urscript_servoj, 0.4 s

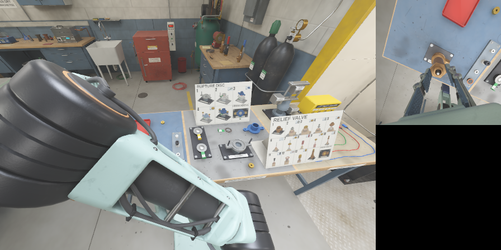R joints -82 37 -50 91 30 66 163, 384 383 1094, 0 0 -100, 67 -75 0, 44. Torso joints 437. Base. Camera 1 126 1575, 69 -8 -72, -11 -99 0
servoj([-1.4283, 0.6410, -0.8754, 1.5928, 0.5263, 1.1566, 2.8463])
rq_move(175)
set_torso([0.437])
set_base([0.000, 0.000, 0.0000])

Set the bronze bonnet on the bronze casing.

servoj([-1.4264, 0.6425, -0.8740, 1.5913, 0.5268, 1.1570, 2.8461])
rq_move(143)
set_base([0.000, 0.000, 0.0001])
